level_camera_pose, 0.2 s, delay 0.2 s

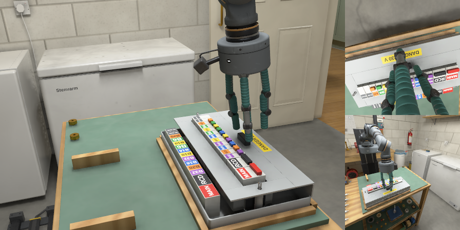R 154 321 654, 12 99 4, 70 -6 -71, 55. Base. Camera 428, -2 40 92, 100 5 0
R539580413512599504570494429055 B500500500

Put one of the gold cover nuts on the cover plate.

R524576421510599504571495430037
